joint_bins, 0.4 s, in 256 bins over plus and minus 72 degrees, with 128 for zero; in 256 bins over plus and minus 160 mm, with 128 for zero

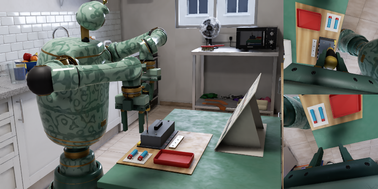R joints 118 72 -104 121 -119 109 -71, 417 -336 178, 0 0 -100, 99 -11 0, 50. L joints 120 0 -95 92 -98 97 -36, 398 -90 229, -3 -7 -100, -99 13 2, 29. Torso joints 275. Base. Camera 768 -1375 568, -28 93 -24, 96 28 -3

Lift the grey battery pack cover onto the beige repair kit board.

128 128 128 128 128 128 128 117 126 128 131 130 118 133 219 44 128 128 128 128
